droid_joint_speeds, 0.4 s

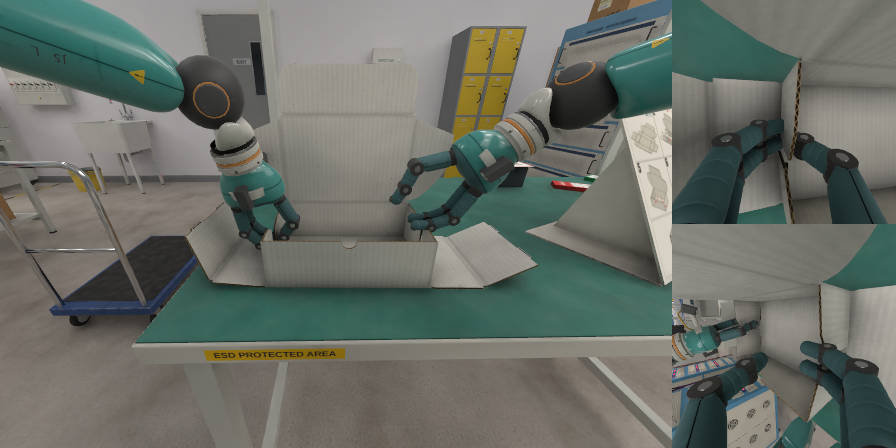R joints 83 63 -82 84 -41 42 -82, 553 -116 96, 11 75 -65, 7 -66 -75, 35, tips 0 -27 146, 12 26 147, -12 25 147. L joints 92 48 -89 89 -104 54 -26, 571 102 29, 29 -15 -95, -6 -99 14, 0, tips 0 7 145, 12 -6 144, -12 -7 146. Torso joints 461. Base. Head 0 26. Camera 197 0 239, 90 0 -43, 0 -100 0

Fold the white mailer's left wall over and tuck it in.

[-0.03, -0.03, 0.01, -0.03, 0.00, -0.01, -0.03, 0.69, 0.000, 0.000, 0.000, 0.000, 0.000, 0.000, 0.000, 0.000, 0.000, 0.00, 0.00, 0.00, 0.00, 0.00, 0.00, 0.00, 1.00, 0.000, 0.000, 0.000, 0.000, 0.000, 0.000, 0.000, 0.000, 0.000, 0.000, 0.000, 0.000, 0.000, 0.00, 0.00]
